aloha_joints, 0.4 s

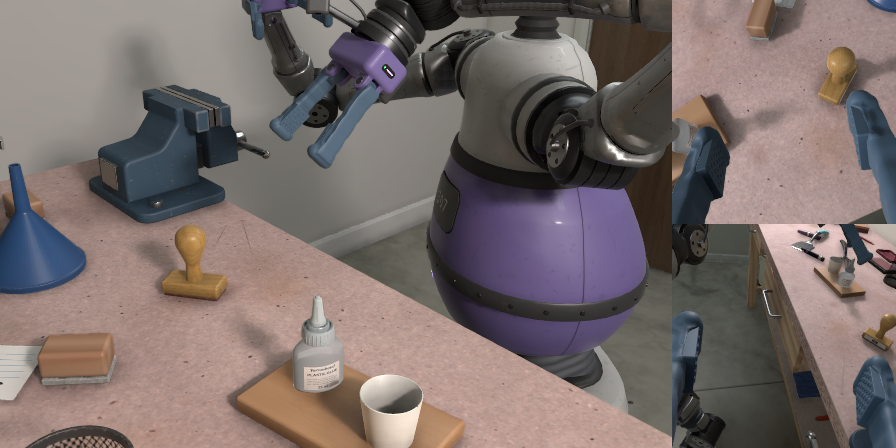R joints 69 21 -23 97 -60 88 -22, 412 -56 247, -31 91 -27, 95 29 -9, 100. L joints 8 130 21 128 -85 66 73, 431 361 198, 68 25 -69, 36 -93 1, 80. Torso joints 229. Camera 489 1107 447, -11 -90 -42, -99 12 0
[0.141, 2.277, 0.362, 2.230, -1.476, 1.155, 1.276, 0.80, 1.202, 0.367, -0.402, 1.698, -1.043, 1.535, -0.385, 1.00, 0.229]

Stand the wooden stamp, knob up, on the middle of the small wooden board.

[-0.351, 2.366, 0.612, 1.905, -1.360, 1.169, 1.237, 0.73, 1.202, 0.367, -0.401, 1.699, -1.042, 1.535, -0.386, 1.00, 0.229]
